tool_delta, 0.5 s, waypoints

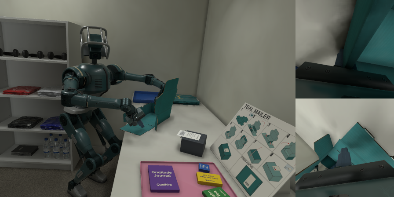R -3 467 1124, 46 75 48, -77 60 -20, 0. L 100 481 1458, -25 96 14, -51 -1 -86, 10. Base. Camera 502, 2 25 97, 100 -7 0

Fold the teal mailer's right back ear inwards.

R569443529502499502501 L500496517500490499496 B500500500
